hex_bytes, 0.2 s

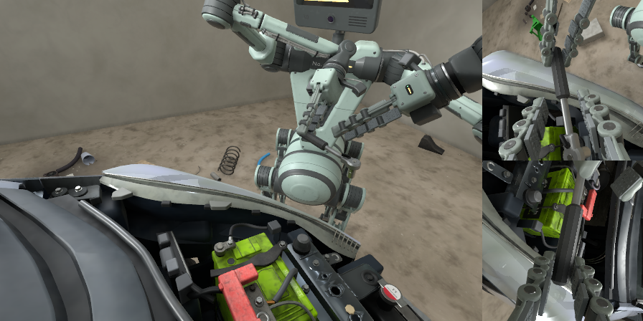R 163 296 561, -44 58 -69, -53 -78 -32, 19. L 228 254 484, -60 71 37, 78 42 46, 37. Camera 1265, 1 57 82, 100 -1 0

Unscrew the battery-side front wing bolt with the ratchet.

800800800800800800FFF7E57F495C7F5860802AE5
